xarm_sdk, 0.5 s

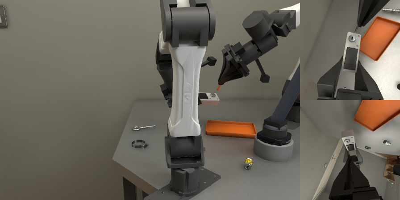R 205 -38 169, 65 48 -59, -76 43 -49, 4. L 267 10 108, 12 -60 -79, -77 45 -45, 37. Camera -308 710 392, 73 -62 -31, -65 -76 -3
right.set_servo_cartesian([205.4, -37.6, 168.7, -140.1, 40.1, -91.4])
right.set_gripper_position(40)
left.set_servo_cartesian([266.6, 9.7, 107.9, -150.2, -23.8, -133.3])
left.set_gripper_position(419)

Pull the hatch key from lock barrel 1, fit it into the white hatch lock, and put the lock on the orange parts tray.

right.set_servo_cartesian([212.0, -38.1, 166.6, -141.8, 40.9, -92.9])
right.set_gripper_position(0)
left.set_gripper_position(305)
